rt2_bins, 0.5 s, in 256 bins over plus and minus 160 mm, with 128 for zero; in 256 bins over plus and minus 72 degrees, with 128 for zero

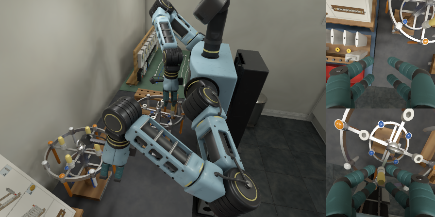R 196 14 313, -1 0 -100, 25 -97 0, 17, tips 19 -17 131, 19 17 131, -19 16 131, -19 -17 131. L 300 440 351, 20 1 -98, 10 -100 1, 23, tips 18 19 131, 19 -19 131, -19 -19 131, -19 20 131. Base. Camera 123 759 854, 10 -78 -61, -99 -17 4

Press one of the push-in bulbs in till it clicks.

0 128 128 128 128 128 128 255 128 134 128 128 122 128 128 121 128 128 134 128 128 128 128 128 128 128 202 128 128 128 128 128 128 128 128 128 128 128 128 128 128 128
